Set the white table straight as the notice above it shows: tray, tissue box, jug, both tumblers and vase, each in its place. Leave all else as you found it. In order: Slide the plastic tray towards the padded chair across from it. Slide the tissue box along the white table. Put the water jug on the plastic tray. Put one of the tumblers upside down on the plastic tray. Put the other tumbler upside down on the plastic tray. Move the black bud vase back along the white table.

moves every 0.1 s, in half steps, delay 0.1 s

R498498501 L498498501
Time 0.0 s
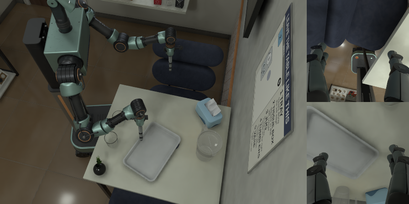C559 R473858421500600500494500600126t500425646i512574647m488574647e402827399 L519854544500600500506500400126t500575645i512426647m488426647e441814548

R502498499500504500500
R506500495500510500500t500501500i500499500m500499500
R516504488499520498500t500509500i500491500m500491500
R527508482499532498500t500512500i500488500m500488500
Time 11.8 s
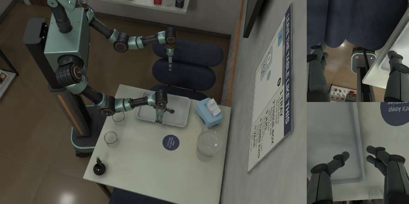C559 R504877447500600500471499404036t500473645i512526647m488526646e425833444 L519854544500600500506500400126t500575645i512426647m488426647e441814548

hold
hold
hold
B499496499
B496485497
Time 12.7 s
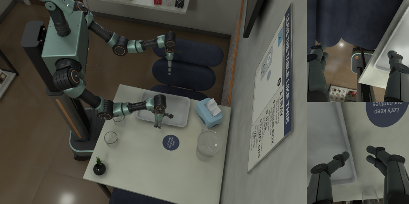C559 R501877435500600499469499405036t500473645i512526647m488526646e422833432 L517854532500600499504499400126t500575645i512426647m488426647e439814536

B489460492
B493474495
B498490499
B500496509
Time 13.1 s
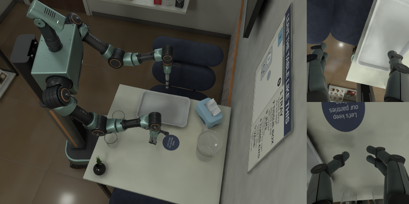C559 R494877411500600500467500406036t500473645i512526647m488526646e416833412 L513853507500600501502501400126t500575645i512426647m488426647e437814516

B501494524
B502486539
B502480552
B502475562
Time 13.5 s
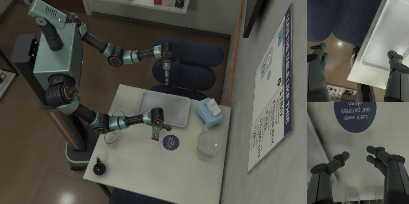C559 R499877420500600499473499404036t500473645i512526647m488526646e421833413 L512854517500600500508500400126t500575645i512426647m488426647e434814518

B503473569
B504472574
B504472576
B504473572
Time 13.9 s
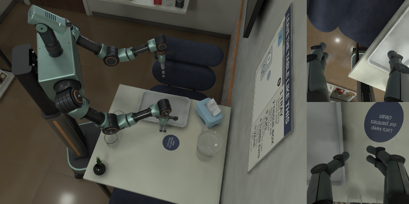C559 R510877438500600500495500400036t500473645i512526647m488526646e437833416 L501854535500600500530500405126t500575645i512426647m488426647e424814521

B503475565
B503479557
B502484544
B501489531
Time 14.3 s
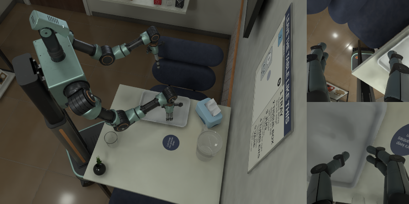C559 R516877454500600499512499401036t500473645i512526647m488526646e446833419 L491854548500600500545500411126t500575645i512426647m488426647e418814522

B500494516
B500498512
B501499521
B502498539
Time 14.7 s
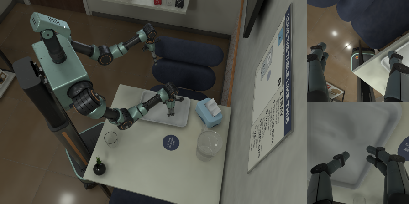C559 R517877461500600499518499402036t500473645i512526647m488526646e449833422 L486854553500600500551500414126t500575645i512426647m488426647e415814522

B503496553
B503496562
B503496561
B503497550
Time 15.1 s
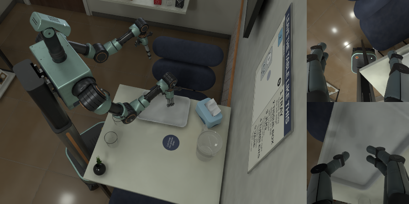C559 R516877481500600500532500405036t500473645i512526647m488526646e454833432 L472854568500600500563500422126t500575645i512426647m488426647e406814527

B502497535
B501499517
hold
hold
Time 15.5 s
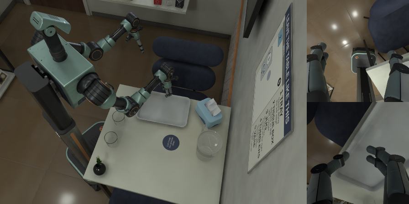C559 R512877496500600499542499409036t500473645i512526647m488526646e456833441 L459854578500600500571500429126t500575645i512426647m488426647e398814530

hold
hold
Rt500499500
Rt500488502i500512502m500512502
Rt500462501i500537501m500537501
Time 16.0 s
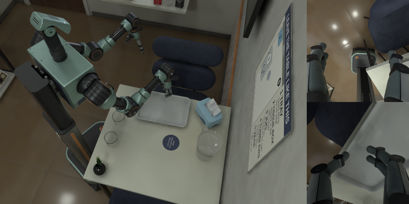C559 R512877496500600500542499409036t500473645i512526647m488526646e456833441 L459854578500600500571500429126t500575645i512426647m488426647e399814530

Rt500443491i500555493m500554494
Rt500440479i500559483m500562480
Rt500460479i500544480m500544480
Rt500479486
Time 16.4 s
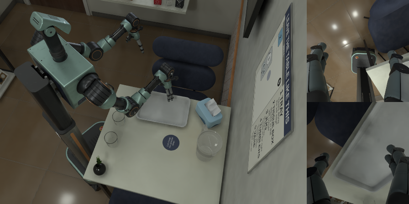C559 R512877496500600500542499409126t500419640i512578643m488578643e456833441 L459854578500600500571500429126t500575645i512426647m488426647e399814530

Rt500491493
hold
Rt500498497
R499498498
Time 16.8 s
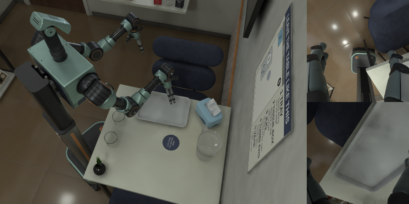C559 R512877496500600500542499409126t500399627i512602629m488601629e456833441 L459854578500600500571500429126t500575645i512426647m488426647e399814530

R508496489502500495500
R523494478505500487500
R545492460508498476500
R566490443513496467500
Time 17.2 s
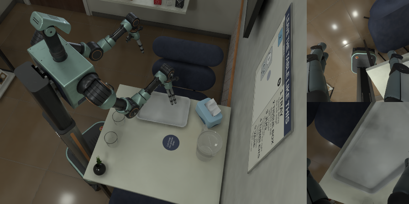C559 R515877494505600501542499409126t500399626i512602629m488601629e456834438 L459854578500600500571500429126t500575645i512426647m488426647e399814530

R585490427516494459500
R594490419516492456500
R598490414515490457500
R598490414516492459500
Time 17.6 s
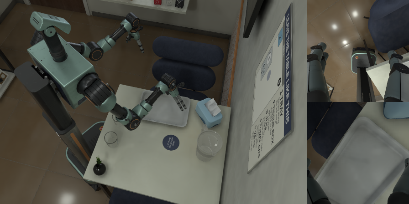C559 R532875480531595511545496411126t500399626i512602629m488602629e459836418 L459854578500600500571500429126t500575645i512426647m488426647e399814530

R596492415517496463500
R592492415518498469500
R584492421521502474500
R571492432519504480500
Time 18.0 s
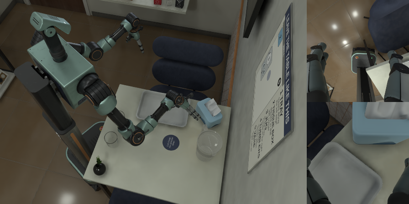C559 R553873463553582523547495412126t500399626i512602629m488602629e466827392 L459854578500600500571500429126t500575645i512426647m488426647e399814530

R548492452515504486500
R528492471509502491500
R510494488505502496500
hold
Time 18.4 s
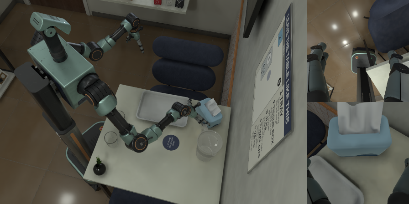C559 R565872452562573531545500411126t500399626i512602629m488602629e470819381 L460854578500600500571500429126t500575645i512426647m488426647e399814530

hold
hold
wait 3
R496496502
hold
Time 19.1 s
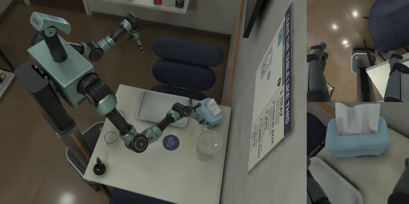C559 R566872452562572531544500410126t500399626i512602629m488602629e470819381 L459854578500600500571500429126t500575645i512426647m488426647e399814530

hold
hold
R504502503
R511510508
R521524516
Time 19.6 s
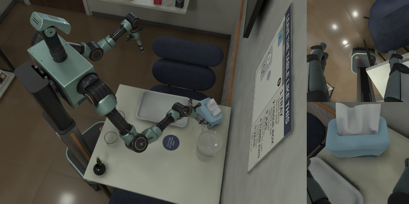C559 R566872452562572531544500410126t500399626i512602629m488602629e470820382 L459854578500600500571500429126t500575645i512426647m488426647e399814530

R530536521
R532540520
R528536515
R519526511
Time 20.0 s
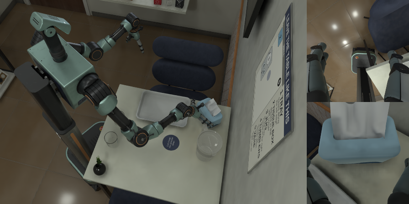C559 R572879456562572531544500410126t500399626i512602629m488602629e471825393 L460854578500600500571500429126t500575645i512426647m488426647e399814530

R511516508
R504506503
hold
hold
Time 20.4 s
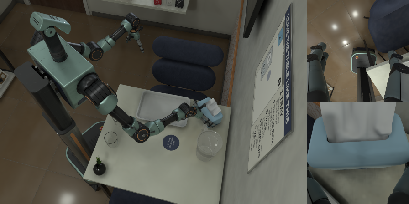C559 R576884457562572530544500410126t500399626i512604627m488602629e472826398 L459854578500600500571500429126t500575645i512426647m488426647e399814530

Rt500504504m500495503
Rt500512510m500487508
Rt500512510m500487508
Rt500501500i500496503m500501500
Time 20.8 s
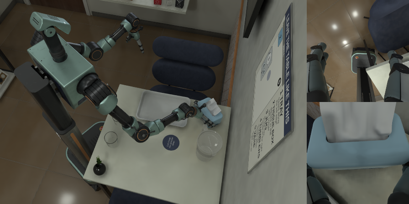C559 R576884457563572530544499410126t500405632i512604627m488593634e472826399 L459854578500600500571500429126t500575645i512426647m488426647e399814530

Ri500493505m500503498
Rt500500499i500489508m500498501
Rt500503503i500492505
hold
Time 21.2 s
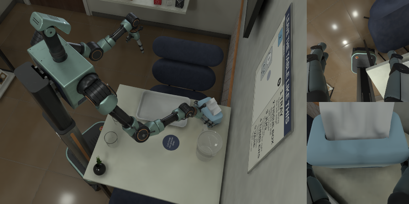C559 R576884457562572530544500410126t500405631i512598631m488593635e472826399 L459854578500600500571500429126t500575645i512426647m488426647e399814530

Ri500497502
Rt500505503i500497502m500497501
Rt500505503i500497502
R503498501500504500500m500498501
R505498502500510500500
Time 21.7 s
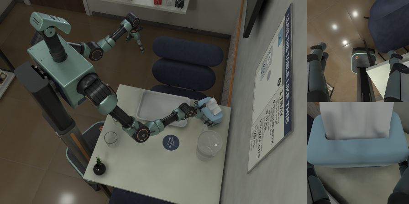C559 R576884457562572531544500410126t500406632i512596632m488589636e472826399 L459854578500600500571500429126t500575645i512426647m488426647e399814530

R510498502500516500500
R516498501499522498500
R521498503499528498500
R524498504500532500500
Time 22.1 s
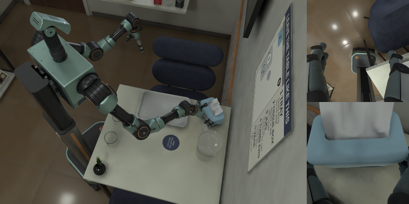C559 R579884458566572522532500405126t500406632i512596633m488589637e473827403 L459854578500600500571500429126t500575645i512426647m488426647e399814530

R526498503500534500500
R527498505500534500500
R527498505500534500500
R529498504500534500500
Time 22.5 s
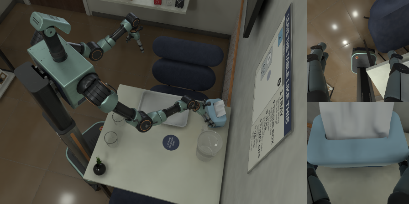C559 R585884458569572506508500400126t500406632i512596633m488589637e476826414 L459854578500600500571500429126t500575645i512426647m488426647e399814530

R529498504499534498500
R527498505499532498500
R524498504500528500500
R519498502500522500500
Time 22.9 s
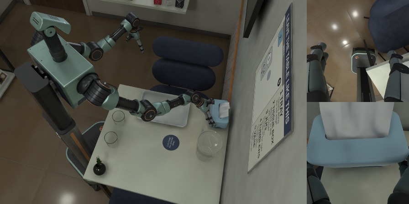C559 R591884459569572490485500401126t500406632i512596633m488589637e482821428 L459854578500600500571500429126t500575645i512426647m488426647e399814530

R512498501500514500500m500498501
R503498501500508500500
hold
hold
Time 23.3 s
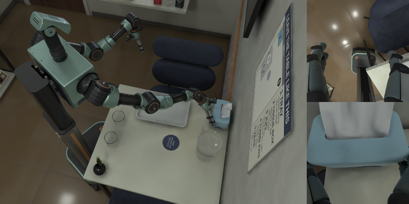C559 R594884459567572483476500403126t500406632i512596633m488588637e487814437 L459854578500600500571500429126t500575645i512426647m488426647e399814530

hold
R496496497t500502502i500499501
Rt500499500i500500501m500501500 L496500502
Rt500498499i500502499m500502499
Rt500497497i500503498m500504498
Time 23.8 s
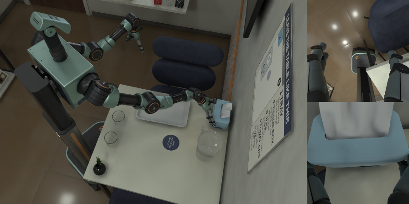C559 R594884459567572483476500403126t500405632i512597632m488589637e486814436 L459854578500600500571500429126t500575645i512426647m488426647e399814530

Rt500496496i500504497m500505497
R496494500t500495496i500505497m500510494 L494500501499500498500
R491488500t500496496i500503498m500510494 L486508512499498489500
R485480501 L475516526500496478500
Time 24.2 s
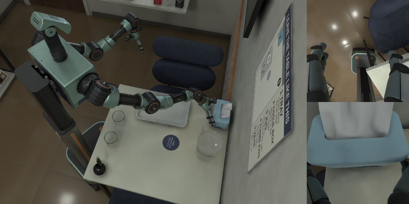C559 R593884459567572483475500403126t500400627i512602629m488599631e486815436 L459855579502600500571498430126t500575645i512426647m488426647e397816530

R471464505t500498498 L456524542501496466500
R457450508497500499500t500503503i500496502m500496502 L444526550503496456500
R436446500488498499500t500512510i500487508m500487508 L450520540502496463500
R420450490478498500500t500512510i500487508 L467508523502498477500
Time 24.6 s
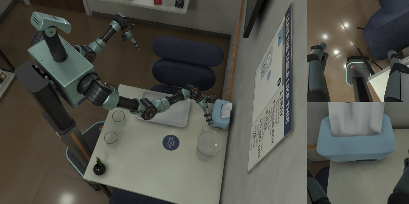C559 R587876460568572482476498403126t500400628i512599631m488599631e481821431 L451860587526597501571482431126t500575645i512426647m488426647e384825533

R408468467465500501500t500512509i500488508m500488508 L488500508502500490500
R402484441453500503500t500505503i500496502m500496502
R401494420447504501500t500501501i500498502m500497502 L500498500
R406494408447508501500t500504502i500495502m500495502
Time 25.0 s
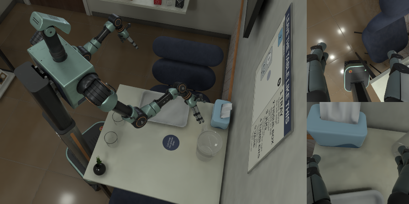C559 R568870451567565464477472407126t500413637i512587638m488587638e469831422 L449860589532595502569478431126t500575645i512426647m488426647e376828534

R413492400449510500500t500517508i500485507m500485507
R423492393448510499500t500500501i500499500m500501500
R431490387447508497500t500508504i500493504m500493503
R438488383446508495500t500493497i500506498m500506498
